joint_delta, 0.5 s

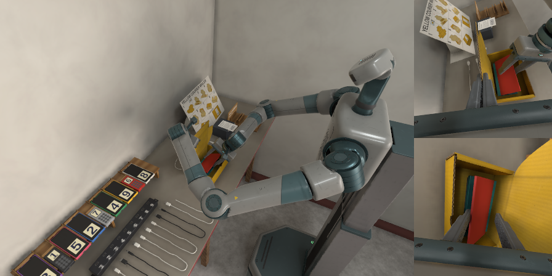R joints 60 17 -85 103 27 -91 -3, 644 -9 80, 55 -4 -83, 83 -5 55, 60. L joints 62 29 -51 83 89 -75 -56, 720 62 251, 11 -68 -73, -98 6 -20, 2. Torso joints 844. Base. Camera 253 928 1096, 31 -70 -64, -91 -42 2

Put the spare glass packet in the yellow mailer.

R513494549477651472455500 L478508503524460550474498 B500500500
